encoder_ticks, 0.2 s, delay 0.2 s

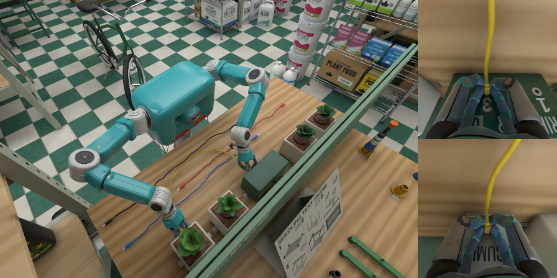R joints 109 88 -115 106 91 -52 -3, 520 -432 874, 37 -3 -93, 70 66 26, 11, tips 0 -10 122, 10 0 122, 0 14 123, -15 0 123. L joints 113 25 -99 82 91 -63 33, 547 -7 874, 38 -4 -93, -60 75 -27, 11, tips 0 9 122, 11 0 122, 0 -15 123, -14 0 123. Torso joints 324. Base. Camera 770 -479 1791, -43 41 -80, 72 69 -3
3291,3054,743,3252,3082,1458,2017,11,0,-10,122,10,0,122,0,14,123,-15,0,123,3335,2336,919,2983,3085,1333,2420,11,0,9,122,11,0,122,0,-15,123,-14,0,123,324,0,0,2048

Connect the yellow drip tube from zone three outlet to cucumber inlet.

3290,3053,743,3252,3086,1455,2015,33,0,-24,124,24,0,123,0,24,123,-24,0,124,3335,2336,920,2984,3089,1331,2419,33,0,24,124,25,0,124,0,-23,124,-25,0,123,324,0,0,2048
